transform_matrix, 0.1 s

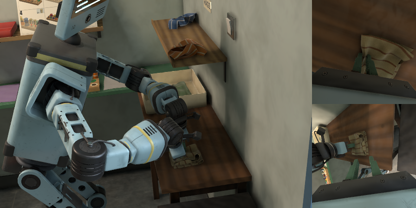R 441 -279 131, 20 60 -78, 15 -80 -58, 31. L 488 -94 18, 10 13 -99, 8 -99 -12, 13. Base. Camera 252 -1578 994, 8 89 -45, 99 -13 -8
right matrix: 0.968 0.151 0.200 0.441 0.002 -0.803 0.596 -0.279 0.250 -0.577 -0.777 0.131; gripper: 0.031
left matrix: 0.991 0.083 0.102 0.488 0.069 -0.989 0.133 -0.094 0.112 -0.124 -0.986 0.018; gripper: 0.013
base: 0.000 0.000 0.000

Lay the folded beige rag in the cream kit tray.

right matrix: 0.968 0.151 0.199 0.441 0.002 -0.802 0.597 -0.279 0.250 -0.578 -0.777 0.131
left matrix: 0.992 0.090 0.093 0.488 0.071 -0.978 0.194 -0.098 0.109 -0.185 -0.977 0.018; gripper: 0.008
